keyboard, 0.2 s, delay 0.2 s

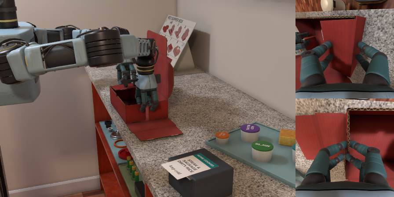R -16 459 1201, 1 100 0, -33 0 94, 0, tips 18 2 127, 19 15 129, -19 7 126, -19 -7 126. L -93 436 1413, 15 87 -47, -27 50 82, 60, tips 18 38 131, 19 -38 131, -19 -39 131, -19 38 131. Base. Camera 1389, -1 33 94, 100 3 0

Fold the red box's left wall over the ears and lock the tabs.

-
